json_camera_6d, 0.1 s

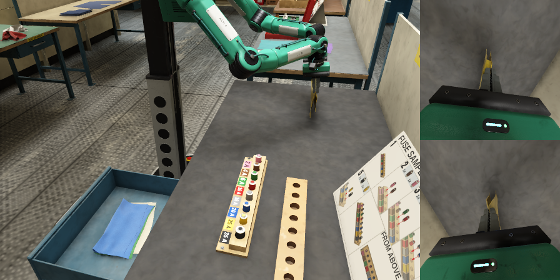R 480 -226 1444, 16 85 50, -96 0 29, 2. L 530 -331 1606, 17 85 50, 95 0 -31, 2. Base. Camera 1555, -3 -84 -54
{"right": {"position": [0.480, -0.226, 1.444], "rotation": [-0.247, 0.525, -0.814, -0.956, 0.004, 0.293], "gripper": 0.002}, "left": {"position": [0.530, -0.331, 1.606], "rotation": [0.260, -0.528, 0.809, 0.951, -0.005, -0.309], "gripper": 0.002}, "base": [0.000, 0.000, 0.000]}

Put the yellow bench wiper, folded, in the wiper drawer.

{"right": {"position": [0.466, -0.234, 1.443], "rotation": [-0.247, 0.527, -0.813, -0.954, 0.015, 0.300], "gripper": 0.000}, "left": {"position": [0.515, -0.339, 1.605], "rotation": [0.260, -0.526, 0.809, 0.947, -0.025, -0.321], "gripper": 0.000}, "base": [0.000, 0.000, 0.000]}
